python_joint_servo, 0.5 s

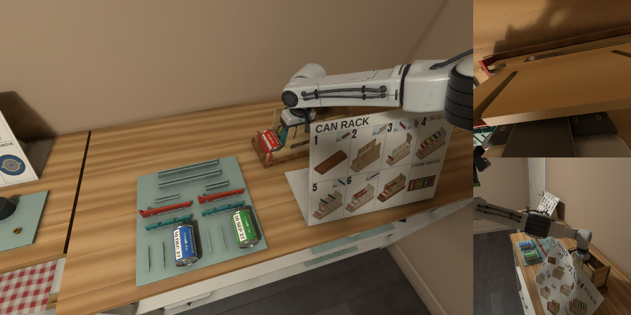R joints 52 84 -117 76 90 -63 33, 892 -234 60, 0 0 -100, -12 -99 0, 54. Torso joints 572. Base. Camera 510 162 606, 56 -27 -79, -43 -90 0
arm.servo_j([0.904, 1.460, -2.036, 1.325, 1.567, -1.094, 0.571])
arm.gripper.move(0.054)
torso.move(0.572)
base.move(0.000, 0.000, 0.000)

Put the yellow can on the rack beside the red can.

arm.servo_j([0.905, 1.459, -2.036, 1.326, 1.566, -1.093, 0.570])
arm.gripper.move(0.069)
